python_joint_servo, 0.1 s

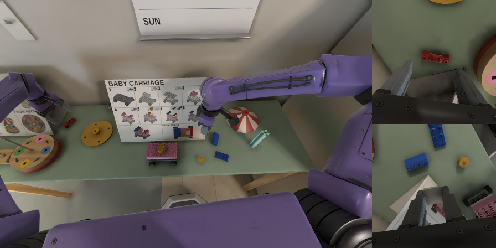R joints 128 40 54 122 -47 -80 37, 405 -130 136, 1 -1 -100, -83 56 -1, 31. L joints 103 47 45 43 94 82 -157, 606 565 77, 6 11 -99, -85 53 0, 76. Torso joints 694. Base. Camera 120 -9 617, 55 -7 -83, -12 -99 0
right.servo_j([2.232, 0.692, 0.941, 2.138, -0.827, -1.403, 0.640])
right.gripper.move(0.031)
left.servo_j([1.806, 0.826, 0.785, 0.743, 1.637, 1.440, -2.738])
left.gripper.move(0.076)
torso.move(0.694)
base.move(0.000, 0.000, 0.000)

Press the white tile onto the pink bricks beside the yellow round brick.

right.servo_j([2.187, 0.502, 1.070, 2.118, -0.789, -1.383, 0.614])
right.gripper.move(0.020)
left.servo_j([1.807, 0.827, 0.785, 0.743, 1.638, 1.441, -2.740])
base.move(0.000, 0.000, 0.001)
